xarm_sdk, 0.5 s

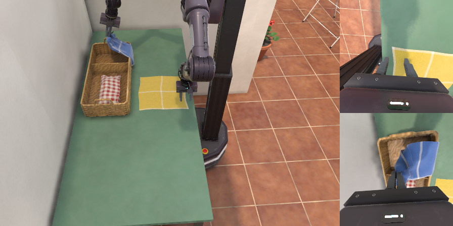R 587 -94 233, 31 5 -95, -94 -16 -31, 3. L 90 229 59, 0 0 -100, 99 14 0, 43. Base. Camera 79 1256 1149, 6 -64 -76, -100 -10 0
right.set_servo_cartesian([587.1, -94.3, 233.2, -161.9, 0.0, -80.6])
right.set_gripper_position(25)
left.set_servo_cartesian([89.5, 228.8, 59.2, -179.7, 0.2, 98.1])
left.set_gripper_position(333)
base.move(0.0, 0.0, 0.0)

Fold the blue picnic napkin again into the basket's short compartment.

right.set_servo_cartesian([661.2, -85.9, 158.2, -158.0, 0.0, -80.5])
right.set_gripper_position(0)
left.set_servo_cartesian([89.2, 228.5, 59.3, -179.7, 0.2, 98.1])
base.move(0.0, 0.1, 0.0)
